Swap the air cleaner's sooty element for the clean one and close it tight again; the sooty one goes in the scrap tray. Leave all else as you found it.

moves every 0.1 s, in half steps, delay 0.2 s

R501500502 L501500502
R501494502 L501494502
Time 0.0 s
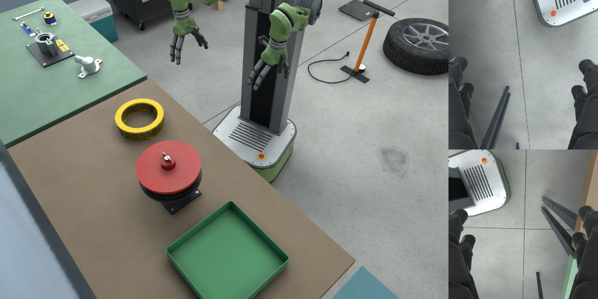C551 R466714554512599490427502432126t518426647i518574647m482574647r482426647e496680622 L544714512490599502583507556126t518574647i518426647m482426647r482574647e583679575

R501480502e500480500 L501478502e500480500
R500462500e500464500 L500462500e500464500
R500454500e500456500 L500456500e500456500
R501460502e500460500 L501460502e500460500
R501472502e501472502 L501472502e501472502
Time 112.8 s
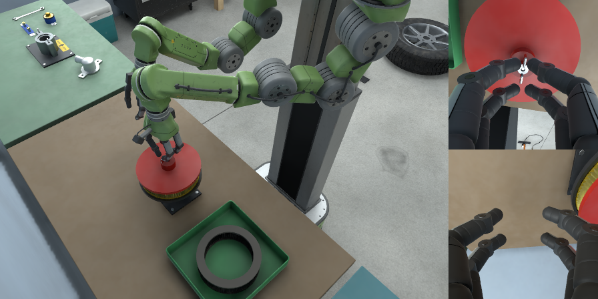C551 R434695452474595482557500418046t518469646i518531647m482531647r482469646e503678500 L460695409500600500416500554006t518512646i518490646m482489646r482510646e534646426

L503498500500386500500
L503498500500386500500
L503498500500386500500e493510500
L503500500500386500500
L503498500500386500500
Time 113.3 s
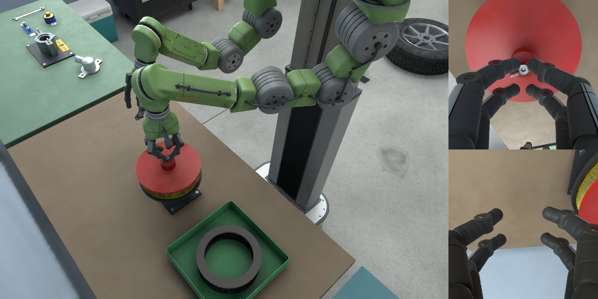C551 R434695451474595482557500418046t518469646i518531647m482531647r482469646e503678500 L460695409500600500410500456007t518512646i518489646m482489646r482511646e533652426

L503500500500388500500e494510499
L503498500500386500500
L504498499500386500500e495502496
L503498500500386500500e498498497
L504500499500388500500e498494497
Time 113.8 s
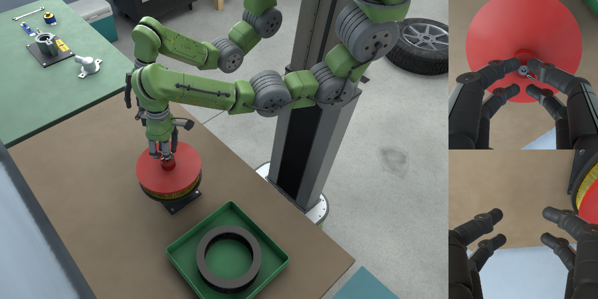C551 R434695451474595482557500418046t518469646i518531647m482531647r482469646e503678500 L460695409500600500492500400007t518512646i518489646m482489646r482512646e532655426

L503500500501394502500e498498497
L503498500501432502500
hold
L502498499500496500500
hold
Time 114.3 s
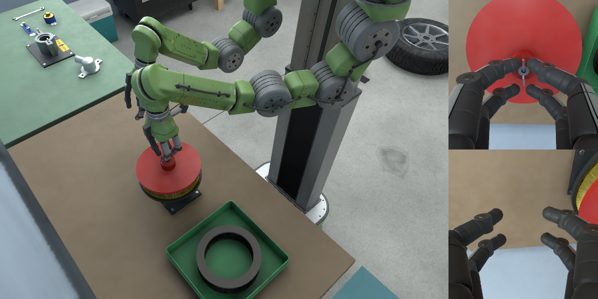C551 R434695451474595482557500418046t518469646i518531647m482531647r482469646e504677500 L460695409500600500567500426007t518512646i518489646m482489646r482512646e532655425

hold
L506520501
L506538501500508500500
L504530499500546500500
L502508499500588500500
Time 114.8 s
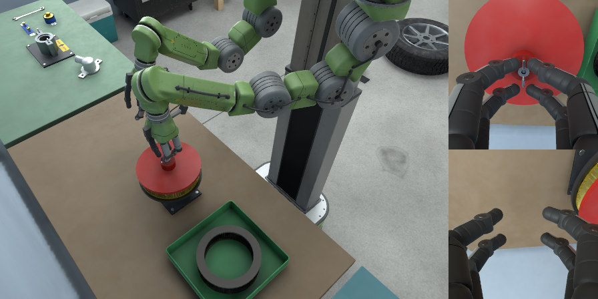C551 R434695451474595482557500418046t518469646i518531647m482531647r482469646e504677500 L460698409500600500567500426007t518512646i518489646m482489646r482512646e532656425

L503500500500608500500
L504500502500614500500
L503500500501614502500i500501500
L503498500501614502500r500499500
L503498500500614500500
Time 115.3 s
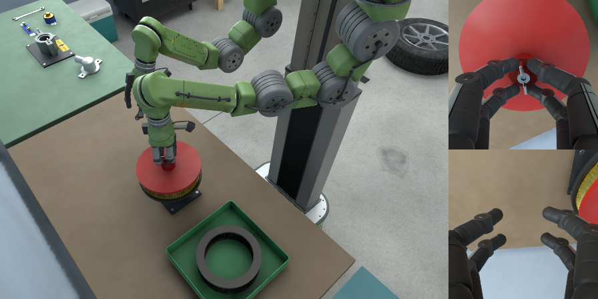C551 R434695451474595482557500418046t518469646i518531647m482531647r482469646e504677500 L460701408500600500491500400008t518512646i518487647m482489646r482513647e533655426

L503498500498614501500r500498500
L503498500498614501500
L503498500500614500500i500502499
L503498500500612500500r500497499
L503500500500614500500e499494498
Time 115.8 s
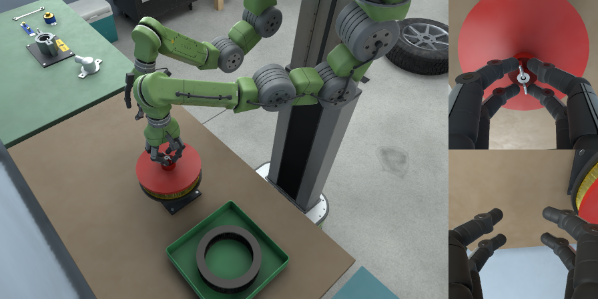C551 R434695451474595482557500418046t518469646i518531647m482531647r482469646e504677500 L460701408500600500410500457009t518512646i518487647m482489646r482513647e534650426

L503498500500614500500i500502499e499502498
L503498500500614500500
L503498500500614500500i500503499r500497499e499498498
L503494500500606500500i500503500
L504478502500568500500
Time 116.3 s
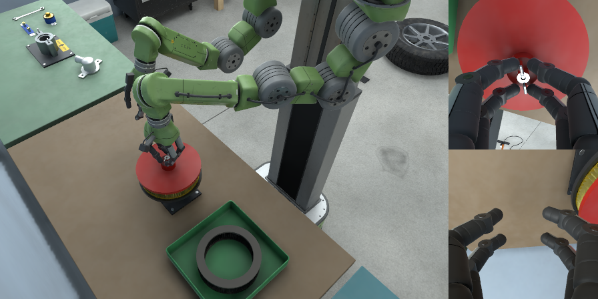C551 R434695451474595482557500418046t518469646i518531647m482531647r482469646e504678500 L460701408500600500416500555008t518512646i518487646m482489646r482513647e534648426

L503460500501520502500
L503468500501460502500
L504488499500412500500i500501499r500500501
L504500499500390500500i500499500r500501500
L503500500500386500500i500498500r500502500
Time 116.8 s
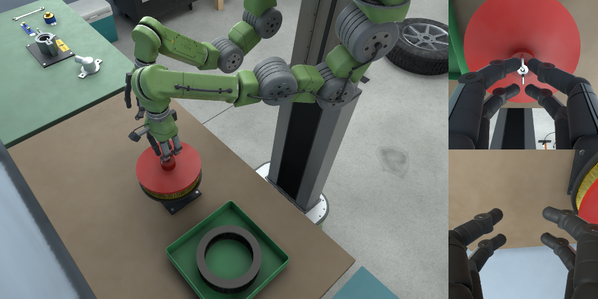C551 R434695451474595482557500418046t518469646i518531647m482531647r482469646e503678500 L460695409500600500429500570006t518512646i518490647m482489646r482510646e534645426

L503498500500386500500
L503498500500386500500
L503498500500386500500
L503500500500386500500
L503500500500386500500
